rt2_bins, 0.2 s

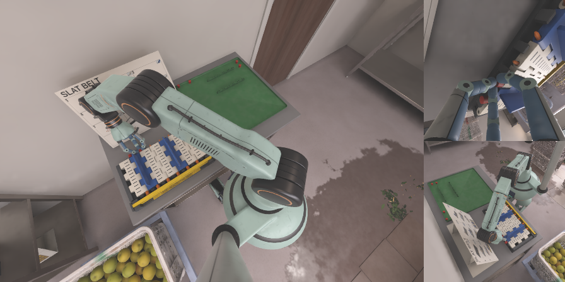R 402 346 837, -54 -3 -84, -84 -4 54, 5, tips 0 -4 144, 14 5 145, -12 3 145. Base. Head -34 68. Camera 22 178 1481, 32 -21 -93, -55 -83 0

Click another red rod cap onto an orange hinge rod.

0 129 128 128 128 128 128 255 128 128 128 128 128 128 128 128 128 128 128 128 128 128
